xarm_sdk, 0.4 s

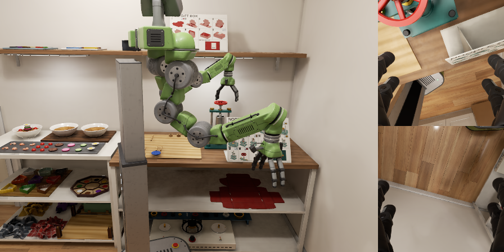R 379 -423 1014, 0 0 -100, 0 100 0, 126, tips 18 -74 147, 18 74 147, -18 74 147, -18 -74 147. L 570 351 1167, 1 1 -100, 77 -64 0, 118, tips 19 67 146, 18 -67 147, -18 -67 147, -18 67 146. Base. Camera -232 -1230 1522, 31 90 -30, 95 -32 1
right.set_servo_cartesian([378.7, -423.1, 1014.0, 180.0, -0.2, 180.0])
right.set_gripper_position(850)
right.move_thumb(18.4, -73.8, 146.7)
right.move_index(18.4, 73.7, 146.7)
right.move_middle(-18.4, 73.7, 146.7)
right.move_ring(-18.4, -73.7, 146.7)
left.set_servo_cartesian([569.5, 351.0, 1166.7, 179.8, -0.6, 50.0])
left.set_gripper_position(796)
left.move_thumb(18.6, 67.3, 146.4)
left.move_index(18.4, -66.7, 146.8)
left.move_middle(-18.4, -66.8, 146.9)
left.move_ring(-18.4, 66.9, 146.4)
base.move(0.0, 0.0, 0.0)

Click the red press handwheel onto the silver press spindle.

right.set_servo_cartesian([378.5, -423.2, 1014.0, 179.9, -0.1, 180.0])
left.set_servo_cartesian([565.2, 311.3, 1174.1, 179.8, -0.1, 46.7])
left.set_gripper_position(794)
left.move_thumb(18.6, 67.2, 146.4)
left.move_index(18.4, -66.5, 146.8)
left.move_middle(-18.4, -66.6, 146.9)
left.move_ring(-18.4, 66.6, 146.5)
base.move(0.0, -0.1, 0.0)
